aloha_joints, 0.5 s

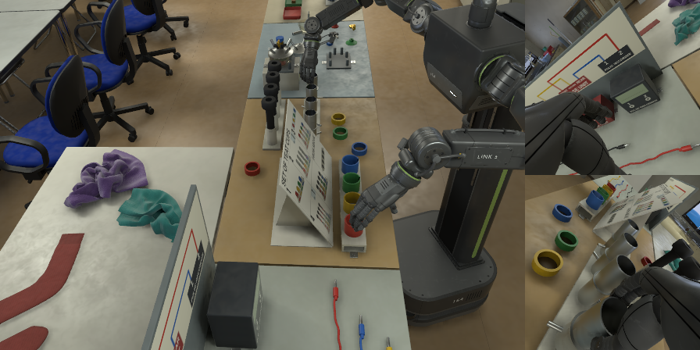R joints 30 94 -59 83 141 -56 -94, 373 -509 135, 0 0 -100, 51 86 0, 37, tips 12 14 104, 18 64 106, 3 63 105, -10 58 102, -23 60 91. L joints 120 73 -113 88 89 -61 16, 562 440 356, 0 0 -100, -100 0 0, 81, tips 13 10 103, 18 -89 104, 3 -90 105, -11 -90 102, -24 -88 86. Torso joints 766. Base. Camera 927 1072 1140, -14 -73 -67, -96 26 -8
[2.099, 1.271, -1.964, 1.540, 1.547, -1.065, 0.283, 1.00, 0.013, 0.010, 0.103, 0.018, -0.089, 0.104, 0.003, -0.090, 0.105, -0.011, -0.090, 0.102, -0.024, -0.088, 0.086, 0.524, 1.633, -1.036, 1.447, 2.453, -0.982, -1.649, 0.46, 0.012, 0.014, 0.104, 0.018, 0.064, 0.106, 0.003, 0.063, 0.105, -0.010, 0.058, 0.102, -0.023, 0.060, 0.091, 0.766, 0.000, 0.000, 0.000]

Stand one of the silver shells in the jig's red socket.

[2.100, 1.273, -1.964, 1.542, 1.547, -1.066, 0.283, 1.00, 0.013, 0.010, 0.103, 0.018, -0.089, 0.104, 0.003, -0.090, 0.105, -0.011, -0.090, 0.102, -0.024, -0.088, 0.086, 0.562, 1.744, -0.984, 1.549, 2.454, -1.037, -1.559, 0.26, 0.015, 0.043, 0.096, 0.017, 0.045, 0.101, 0.004, 0.050, 0.102, -0.010, 0.055, 0.102, -0.023, 0.057, 0.091, 0.766, 0.000, 0.000, 0.000]
